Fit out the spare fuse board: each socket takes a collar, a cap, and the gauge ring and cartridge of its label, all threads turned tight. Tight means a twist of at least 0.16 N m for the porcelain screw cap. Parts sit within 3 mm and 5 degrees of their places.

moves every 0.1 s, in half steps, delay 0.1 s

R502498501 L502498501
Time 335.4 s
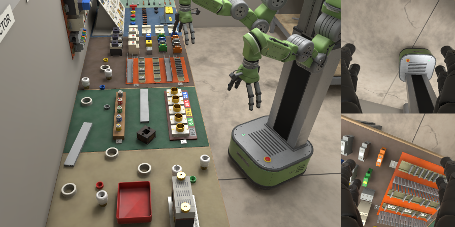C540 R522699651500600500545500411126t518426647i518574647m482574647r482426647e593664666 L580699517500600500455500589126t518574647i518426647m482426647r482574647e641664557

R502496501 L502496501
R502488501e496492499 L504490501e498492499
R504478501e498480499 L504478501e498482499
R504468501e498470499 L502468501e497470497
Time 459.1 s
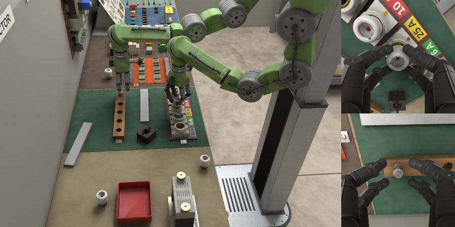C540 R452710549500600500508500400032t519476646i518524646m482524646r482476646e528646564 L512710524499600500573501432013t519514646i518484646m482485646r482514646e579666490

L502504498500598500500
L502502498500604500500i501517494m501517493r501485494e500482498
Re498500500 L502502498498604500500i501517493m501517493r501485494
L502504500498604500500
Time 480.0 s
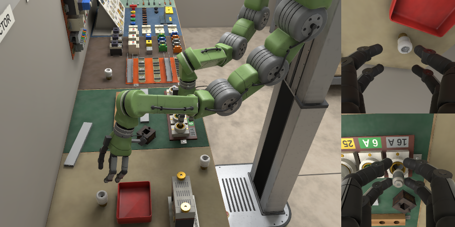C540 R519707493500600500508500400015t519484647i518516647m482517648r482483647e568659551 L453703413467590473549492413048t518532647i518468647m482468647r482532647e544655457

Rr500505498 L486526475505472518500
Rm500495498 L494518494503482512500
hold
L502498504
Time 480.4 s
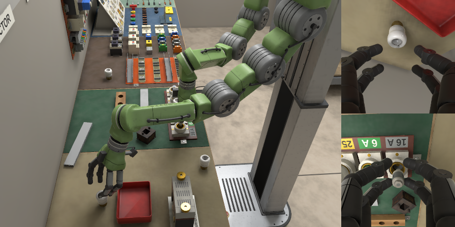C540 R519706493500600500508500400015t519484647i518516647m482517647r482483647e568659551 L449707407463588470563500422048t518532647i518468647m482468647r482532647e544655456

Rm500495498r500506498
Rm500494498
hold
Rr500507498
R502498504 L502496504
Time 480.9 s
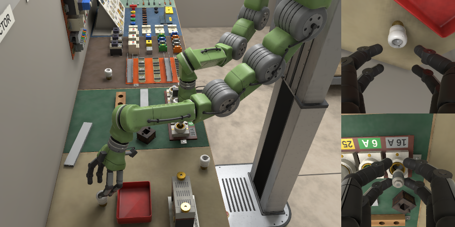C540 R519706493500600500508500400015t519484647i518516647m482517647r482483647e568659551 L449707407463588470562500422048t518532647i518468647m482468647r482532647e544655456

hold
Rr500507498
Rm500493498
Rr500508498
R502502502 L500506502
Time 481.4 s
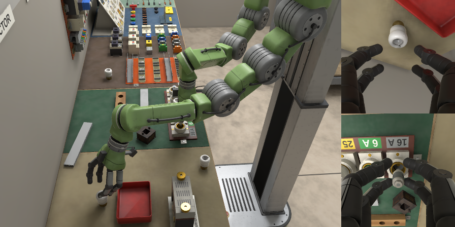C540 R519706493500600500508500400015t519484647i518516647m482517647r482483647e568659551 L449707407463588470562500422048t518532647i518468647m482468647r482532647e544655456

R500508504 L496522498
R498514504 L492530495
R500522502m500492497 L490530493
R502526502r500508497 L490526495t500495500i500505500m500506500r500494500
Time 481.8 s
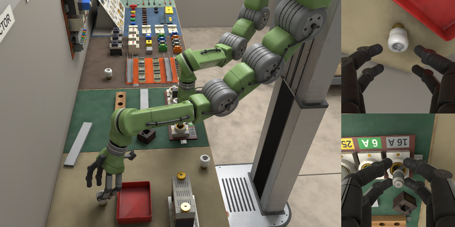C540 R519709493500600500508500400015t519484647i518516647m482517647r482484647e568660551 L448712406463588470562500422048t518532647i518468647m482468647r482532647e542653455

R502526502 L494518498m500510500r500490500
R502522502m500492497 L498508498t500495500i500505500m500505500r500495500
R502516502 L502500500t500495500i500505500m500505500r500495500
R504510502t500495500i500505500m500497498r500502498 Lt500495500i500505500m500503500r500497500
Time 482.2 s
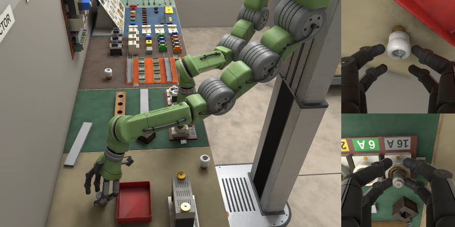C540 R519715493500600500508500400015t519484647i518516647m482517647r482484647e569662551 L446716405463588470562500422038t518527647i518473647m482475647r482525647e540651454

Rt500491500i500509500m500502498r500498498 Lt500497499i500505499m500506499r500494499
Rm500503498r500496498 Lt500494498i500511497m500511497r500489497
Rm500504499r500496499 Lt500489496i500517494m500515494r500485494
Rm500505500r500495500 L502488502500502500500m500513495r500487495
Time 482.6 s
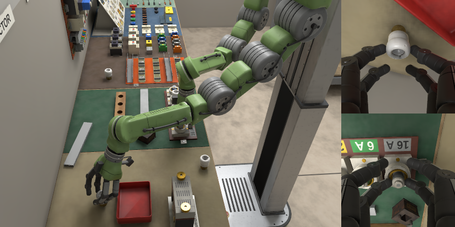C540 R519716493500600500508500400031t519476647i518523647m482519645r482481645e569662552 L446716405463588470562500422033t518524646i518476647m482483645r482517645e540652454

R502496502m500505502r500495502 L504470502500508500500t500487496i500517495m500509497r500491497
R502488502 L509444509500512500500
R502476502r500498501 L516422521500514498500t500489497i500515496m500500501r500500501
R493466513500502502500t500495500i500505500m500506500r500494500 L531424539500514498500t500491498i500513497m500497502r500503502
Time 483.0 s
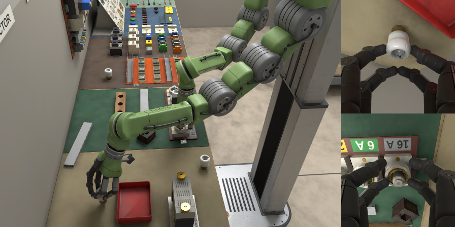C540 R519714493500600500508500400033t519475647i518524647m482524647r482476647e569661551 L447709406461588473557500418032t518524646i518476646m482493641r482507641e543654455

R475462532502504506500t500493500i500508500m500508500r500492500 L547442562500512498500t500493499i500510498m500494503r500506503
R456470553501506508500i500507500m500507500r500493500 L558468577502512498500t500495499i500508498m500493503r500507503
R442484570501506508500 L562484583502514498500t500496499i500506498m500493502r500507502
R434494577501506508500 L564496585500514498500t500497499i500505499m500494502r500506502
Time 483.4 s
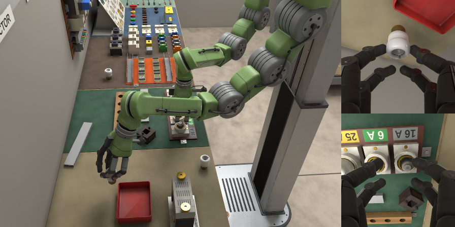C540 R512708501496600500504501400046t519469647i518531647m482531647r482469647e567661555 L457698419459588477549500413032t518524647i518476647m482487645r482513645e554662462

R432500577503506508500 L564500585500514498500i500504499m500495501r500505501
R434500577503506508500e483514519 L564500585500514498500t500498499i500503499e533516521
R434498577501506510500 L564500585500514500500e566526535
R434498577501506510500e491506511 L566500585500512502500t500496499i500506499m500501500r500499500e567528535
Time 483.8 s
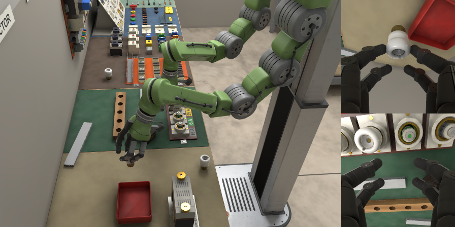C540 R496707517491600502500502400048t519468647i518532647m482532647r482468647e564663560 L470698437458589481540499408034t518525647i518475647m482482646r482518646e568669471

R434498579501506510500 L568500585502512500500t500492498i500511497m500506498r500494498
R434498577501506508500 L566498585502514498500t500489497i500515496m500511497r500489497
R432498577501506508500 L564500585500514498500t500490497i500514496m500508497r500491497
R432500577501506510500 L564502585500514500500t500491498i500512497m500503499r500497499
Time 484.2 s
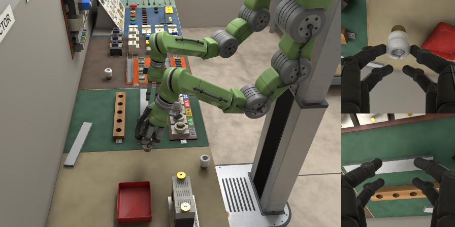C540 R481707534485599503495502400048t519468647i518532647m482532647r482468647e558663564 L484698455456589486531500405032t518524647i518476647m482488644r482512644e583674477

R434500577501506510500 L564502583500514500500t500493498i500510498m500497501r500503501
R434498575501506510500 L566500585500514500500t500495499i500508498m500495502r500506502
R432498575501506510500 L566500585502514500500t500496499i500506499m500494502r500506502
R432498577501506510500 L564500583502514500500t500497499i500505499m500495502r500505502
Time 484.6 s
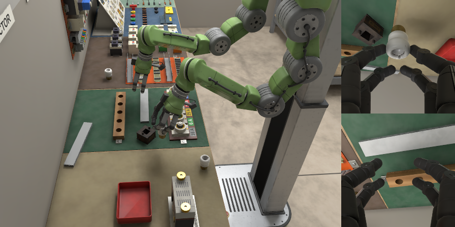C540 R466708550479598504491502400048t519468647i518532647m482532647r482468647e551662568 L497698473454588490521499402032t518524647i518475647m482487644r482513644e598675479

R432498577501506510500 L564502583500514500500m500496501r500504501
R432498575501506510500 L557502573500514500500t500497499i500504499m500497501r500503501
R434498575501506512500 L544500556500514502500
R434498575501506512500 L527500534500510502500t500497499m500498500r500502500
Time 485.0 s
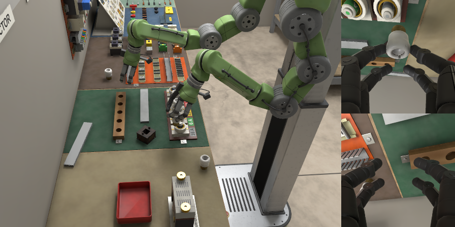C540 R451707567473596506486502401048t519468647i518532647m482532647r482468647e543659573 L509698490453588494511499401033t518524647i518475647m482482646r482518646e608675477

R432498573501506510500 L513500515m500499500r500501500
R430498573501506510500 L506500504502502498500i500505499
R432498573499506510500 L502500500t500495499i500508498m500503499r500497499
R443498566499506510500 Lt500493498i500510497m500505498r500495498
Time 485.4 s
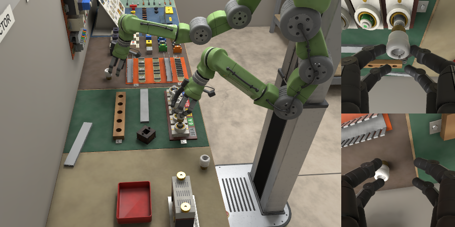C540 R436708583468594507482501402048t519468647i518532647m482532647r482468647e532652579 L512698493452588496508500400033t518524647i518475647m482481646r482519646e609675476

R458496549501506510500 Lm500506498r500494498
R476496528501504510500 Lm500503499r500497499
R491496509500502506500 Lt500494498i500508498
Lt500495499i500507498m500498501r500502501
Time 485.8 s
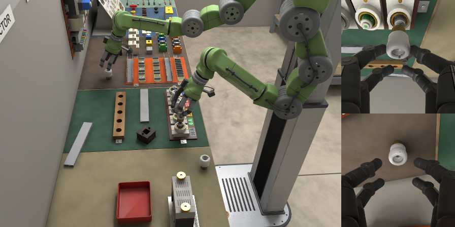C540 R428708593462592508478500402048t519468647i518532647m482532647r482468647e529649582 L511698493453588496507500400032t518524647i518476647m482486644r482514644e609675476

Lt500496499i500506498m500497501r500503501
Li500506499
Lt500496499i500505499m500497501r500503501
Lm500499501r500501501
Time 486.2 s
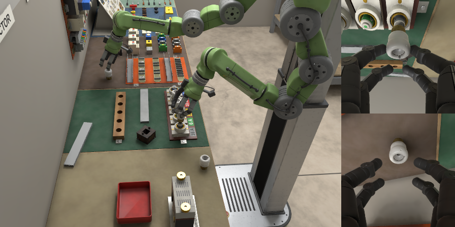C540 R428707593462592508478500402048t519468647i518532647m482532647r482468647e529649582 L511698493453588496507500400033t518524647i518475647m482484645r482516645e609675476

R502498498 L502500498t500495499i500507498
R502498496 Lm500501500r500499500
Lt500496499
Li500505499m500499500r500501500
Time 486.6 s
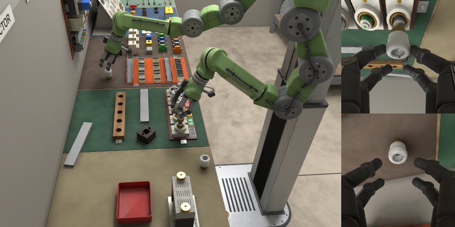C540 R427708592462592508478500402048t519468647i518532647m482532647r482468647e529649582 L511698493453588496507500400033t518524647i518475647m482483646r482517646e609675476

Lt500497499
R502500500 Li500504499m500498500r500502500
R496512502 L502502498m500498500r500502500
R490526503 L500508498m500499500r500501500
R486532505 L500516498t500495498i500507498m500502499r500497499
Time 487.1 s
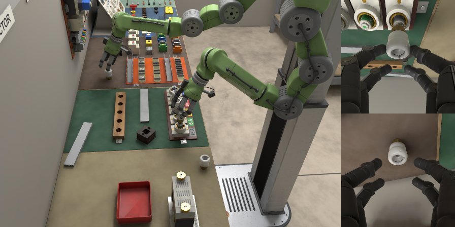C540 R426711593462592508478500402048t519468647i518532647m482532647r482468647e527648582 L511699492453588496508500400033t518524647i518475647m482481646r482519646e610675476

R488530503t500503500i500497500m500497500r500503500 L502522498t500493498i500510497m500505498r500495498
R492522501t500506500i500495500m500495500r500505500 L504526500i500511497m500506498r500494498
R498512500i500495500m500495500r500505500 L502524500t500492498i500513497m500506499r500494499
R502504500t500506500i500494500m500495500r500505500 L502522500i500512497m500504499r500496499
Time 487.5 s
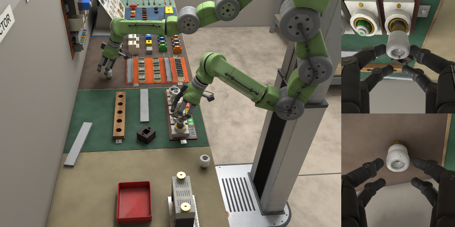C540 R424716593462592508478500402039t519473647i518528647m482528647r482472647e524646583 L511705492453588496507500400032t518524647i518476647m482487644r482513644e611675476

Rt500505500i500494500m500495500r500505500 L504518498i500511497m500501500r500499500
Rm500495500r500505500 L504514498t500494499i500508498m500498501r500503501
Rt500504498i500494498m500495498r500505498 L502508500t500496499i500506499r500503501
Rt500509497i500487496m500490497r500510497 Lt500499500i500502500m500499500r500501500
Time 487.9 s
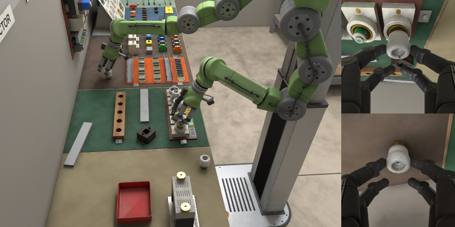C540 R424716593462592508478500402034t519476647i518526647m482522646r482477646e524646583 L511708492453588496508500400033t518524647i518476647m482487644r482513644e612676476

Rt500511496i500484494m500488495r500513495 Lt500500499i500500499m500501499r500499499
Rt500511496i500484494m500489496 Lt500501499i500499499m500500499r500499499
Rt500513496i500482495m500492498r500508498 Lt500502500i500498500m500498500r500501500
Ri500483495m500496500r500503500 Lt500502500i500498500m500497500r500503500
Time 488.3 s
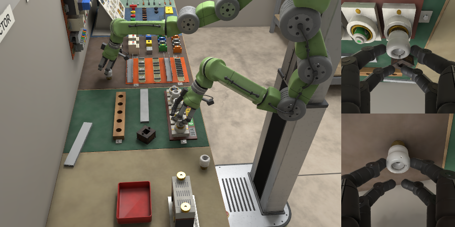C540 R424716593462592508478500402031t519477646i518524646m482510642r482490642e524646583 L511708492453588496507500400036t518526646i518474646m482487644r482513644e612676476

Rt500512497i500484496m500500501r500500501 Lt500505500i500495500m500492501r500508501
Rt500509498i500487497m500504502r500497502 Lt500507500i500493500m500485502r500516502
Rt500507498i500490497m500507502r500494502 Lt500504500i500496500m500485502r500515502
Rt499505498i500492498m500508502r500492502 Li500498500m500489502r500511502
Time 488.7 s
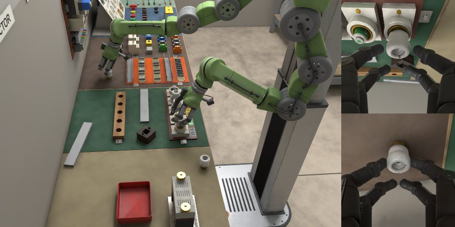C540 R424716593462592508478500402032t519477647i518525647m482512643r482488643e524646583 L511708492453588496507500400048t518532647i518468647m482474646r482526646e612676476

Rt499504499i500493498m500507502r500493502 Lm500494501r500506501
Rt500504499i500494499m500506502r500494502
R502494500t500505499i500492498m500501501r500498501
R502478498500498500500t500508498i500489497m500497499r500502499 Lm500499500
